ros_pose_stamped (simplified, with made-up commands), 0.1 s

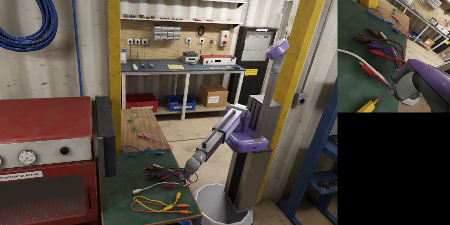R 600 365 45, 12 13 -98, -19 -97 -15, 0, tips 15 37 123, 25 53 121, 7 51 124, -8 28 65, -17 31 57. Base. Camera 1098 1494 1157, -28 -85 -45, -96 28 8
pose: {position: {x: 0.5997, y: 0.3649, z: 0.0454}, orientation: {x: -0.991, y: 0.101, z: -0.055, w: 0.072}}
gripper: {position: 0.0000}
thumb: {thumb_x: 0.0153, thumb_y: 0.0370, thumb_z: 0.1231}
index: {index_x: 0.0247, index_y: 0.0526, index_z: 0.1205}
middle: {middle_x: 0.0072, middle_y: 0.0514, middle_z: 0.1245}
ring: {ring_x: -0.0080, ring_y: 0.0283, ring_z: 0.0651}
little: {little_x: -0.0170, little_y: 0.0309, little_z: 0.0568}
base: {forward: 0.0000, left: 0.0000, turn_left: 0.000}

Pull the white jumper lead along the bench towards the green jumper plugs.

pose: {position: {x: 0.6051, y: 0.3445, z: 0.0884}, orientation: {x: -0.992, y: 0.078, z: -0.067, w: 0.067}}
thumb: {thumb_x: 0.0189, thumb_y: 0.0684, thumb_z: 0.1076}
index: {index_x: 0.0203, index_y: 0.0395, index_z: 0.1148}
middle: {middle_x: 0.0039, middle_y: 0.0342, middle_z: 0.1143}
ring: {ring_x: -0.0081, ring_y: 0.0284, ring_z: 0.0633}
little: {little_x: -0.0163, little_y: 0.0309, little_z: 0.0573}
